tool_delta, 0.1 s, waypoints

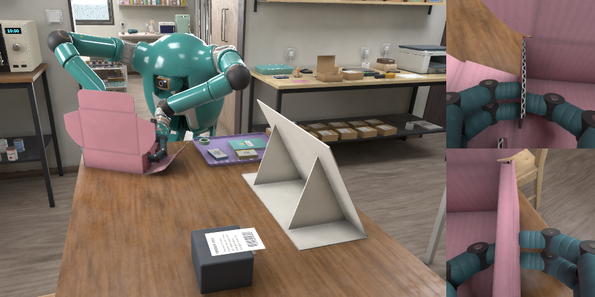R -472 530 1187, -15 75 -65, -97 0 23, 4, tips 0 -17 130, 12 5 129, -12 5 129. L -252 510 1125, -18 59 -79, -98 -1 22, 0, tips 0 8 129, 12 -6 130, -12 -6 131. Base. Camera 545, 1 38 93, 100 -2 0

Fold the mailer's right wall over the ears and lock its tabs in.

R494503506498504501496t500512493i500494497m500494497 L501500501498500501500t500490492i500510494m500510494 B500500500
